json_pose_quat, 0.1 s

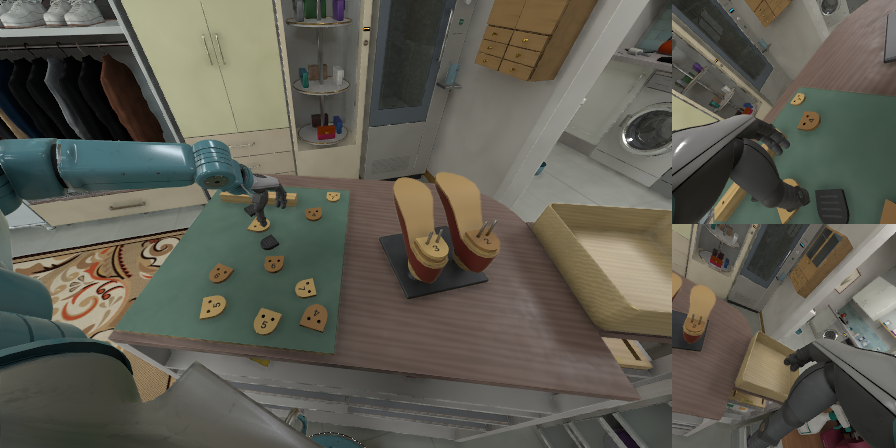R 420 -379 403, 0 0 -100, 100 0 0, 96, tips 15 -12 123, 21 106 124, 4 106 125. L 484 400 84, 0 0 -100, -100 -8 0, 62, tips 15 -9 125, 24 -86 126, 7 -85 126. Base. Head 27 45. Camera 132 37 512, 64 32 -70, 45 -89 0
{"right": {"position": [0.420, -0.379, 0.403], "rotation": [0.001, -0.708, -0.707, 0.000], "gripper": 0.096, "thumb": [0.015, -0.012, 0.123], "index": [0.021, 0.106, 0.124], "middle": [0.004, 0.106, 0.125]}, "left": {"position": [0.484, 0.400, 0.084], "rotation": [0.001, 0.734, -0.679, -0.001], "gripper": 0.062, "thumb": [0.015, -0.009, 0.125], "index": [0.024, -0.086, 0.126], "middle": [0.007, -0.085, 0.126]}, "base": [0.000, 0.000, 0.000], "head": [0.463, 0.778]}

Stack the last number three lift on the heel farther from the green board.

{"right": {"position": [0.419, -0.379, 0.403]}, "left": {"position": [0.481, 0.444, 0.066], "rotation": [-0.002, 0.763, -0.646, 0.001], "thumb": [0.015, -0.008, 0.125], "index": [0.024, -0.085, 0.126]}, "head": [0.461, 0.777]}
